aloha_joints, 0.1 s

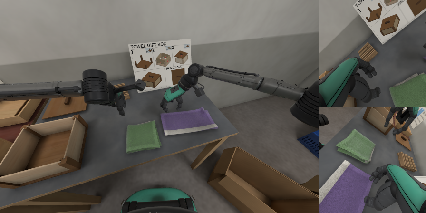R joints 90 41 -92 88 109 -62 -52, 503 -88 69, -1 -11 -99, -4 99 -11, 43, tips 15 18 124, 24 75 125, 6 76 125, -10 40 66, -21 39 60. L joints 106 54 -102 132 53 -85 95, 446 141 143, 0 0 -100, -97 -24 0, 32, tips 15 -24 124, 24 -70 126, 7 -70 125, -10 -41 66, -21 -39 60. Torso joints 239. Base. Head -3 40. Camera 141 -3 489, 67 -3 -74, -4 -100 1
[1.848, 0.948, -1.780, 2.302, 0.930, -1.481, 1.656, 0.33, 0.015, -0.024, 0.124, 0.024, -0.070, 0.126, 0.007, -0.070, 0.125, -0.010, -0.041, 0.066, -0.021, -0.039, 0.060, 1.562, 0.718, -1.612, 1.544, 1.895, -1.082, -0.908, 0.45, 0.015, 0.018, 0.124, 0.024, 0.075, 0.125, 0.006, 0.076, 0.125, -0.010, 0.040, 0.066, -0.021, 0.039, 0.060, 0.239, 0.000, 0.000, 0.000, -0.045, 0.700]

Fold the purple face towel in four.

[1.848, 0.945, -1.780, 2.300, 0.932, -1.483, 1.656, 0.34, 0.015, -0.023, 0.124, 0.024, -0.070, 0.126, 0.007, -0.070, 0.125, -0.010, -0.041, 0.066, -0.021, -0.039, 0.059, 1.555, 0.737, -1.636, 1.709, 1.810, -1.037, -0.795, 0.45, 0.015, 0.018, 0.124, 0.024, 0.075, 0.126, 0.006, 0.076, 0.125, -0.010, 0.040, 0.066, -0.021, 0.039, 0.060, 0.239, 0.000, 0.000, 0.000, -0.045, 0.700]
